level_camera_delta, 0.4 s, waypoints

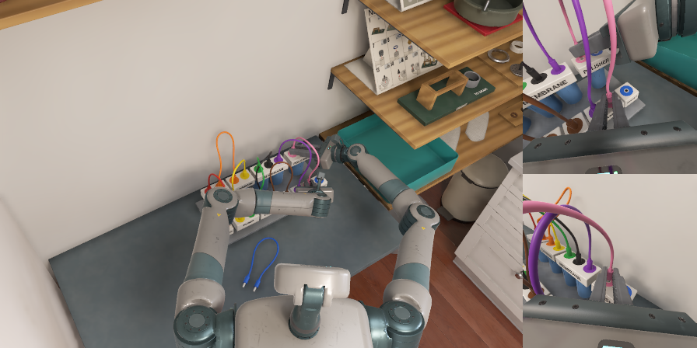R 171 1406 1242, -83 37 41, 44 0 90, 13. L 230 1479 1138, -2 59 80, 100 0 2, 11. Base. Camera 1559, 3 78 62, 100 -3 0

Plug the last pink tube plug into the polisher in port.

R500524499499500499487 L500523499498500500489 B500500500
